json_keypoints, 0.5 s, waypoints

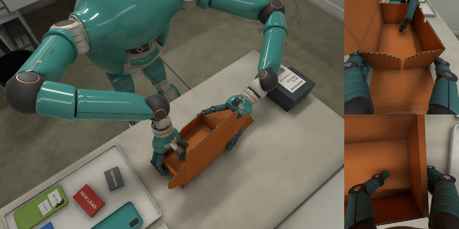R 574 -152 23, 36 -6 -93, 9 -99 10, 56, tips 0 -37 145, 12 36 147, -12 36 147. L 561 31 33, 5 -88 -48, -100 -5 -1, 126, tips 0 78 144, 12 -79 144, -12 -75 146. Base. Camera 820 -269 794, -45 24 -86, 55 84 -5
{"right": {"points": [531.4, -144.5, 135.3, 570.7, -114.4, 19.6, 577.6, -189.6, 27.2], "thumb": [0.0, -36.6, 144.9], "index": [11.5, 36.3, 146.5], "middle": [-11.5, 36.4, 146.7]}, "left": {"points": [554.7, 135.9, 91.0, 487.7, 27.0, 32.8, 633.6, 34.7, 33.8], "thumb": [0.0, 78.0, 143.8], "index": [11.5, -79.4, 143.7], "middle": [-11.5, -75.3, 146.0]}, "base": [0.0, 0.0, 0.000]}

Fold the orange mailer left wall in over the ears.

{"right": {"points": [531.7, -144.0, 131.0, 570.5, -115.1, 14.7, 577.3, -190.8, 23.3], "thumb": [0.0, -39.1, 145.7], "index": [11.5, 36.2, 146.3], "middle": [-11.5, 35.4, 146.7]}, "left": {"points": [539.7, 157.7, 131.1, 478.6, 50.5, 63.9, 623.8, 66.9, 64.6], "thumb": [0.0, 91.6, 134.8], "index": [11.5, -91.6, 135.1], "middle": [-11.5, -90.6, 135.8]}, "base": [-0.3, 0.3, 0.000]}
